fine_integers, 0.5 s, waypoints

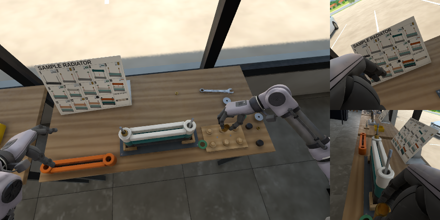R 367 -343 219, -33 25 -91, 60 80 0, 18, tips 15 28 124, 22 61 125, 5 61 125, -12 43 55, -28 40 51. L 450 311 336, 0 -20 -98, -100 0 0, 96, tips 15 12 123, 26 -105 124, 5 -106 125, -16 -106 122, -40 -102 103. Base. Head -17 64. Camera 219 -18 874, 42 -13 -90, -30 -96 0
36741,-34272,21929,-8711,-25936,-1836,1798,1490,2809,12429,2167,6079,12525,500,6135,12491,-1178,4287,5531,-2770,3990,5060,44978,31055,33563,21195,-21165,2119,9600,1504,1199,12309,2592,-10543,12443,500,-10620,12530,-1612,-10634,12168,-3973,-10203,10318,0,0,0,-3000,11197

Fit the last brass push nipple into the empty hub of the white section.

43345,-21834,30344,-12697,-24505,-2842,355,1676,4284,12035,2068,5306,12264,500,5562,12232,-1168,4291,5522,-2748,3997,5052,44981,31066,33573,21192,-21165,2122,9600,1500,1196,12309,2592,-10542,12444,500,-10618,12530,-1612,-10633,12168,-3972,-10202,10319,3,12,0,-2984,11198
